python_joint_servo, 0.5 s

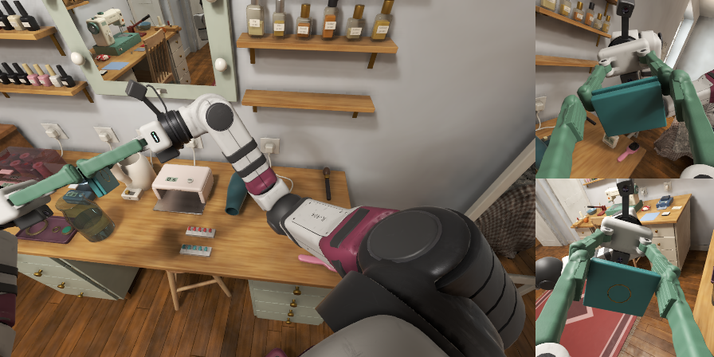R joints 43 14 110 80 -81 9, 518 -8 475, 18 97 -19, 80 -26 -54, 68. L joints 53 11 42 -65 94 -52, 524 21 469, -19 -96 19, -80 26 55, 86. Torso joints 855. Camera 113 -50 744, 53 -43 -73, -63 -78 0
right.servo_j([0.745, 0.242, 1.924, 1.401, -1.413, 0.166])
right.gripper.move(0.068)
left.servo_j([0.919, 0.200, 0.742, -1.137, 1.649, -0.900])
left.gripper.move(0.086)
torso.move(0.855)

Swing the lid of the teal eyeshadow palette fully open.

right.servo_j([0.745, 0.243, 1.925, 1.402, -1.412, 0.166])
right.gripper.move(0.058)
left.servo_j([0.915, 0.200, 0.748, -1.137, 1.648, -0.898])
left.gripper.move(0.058)
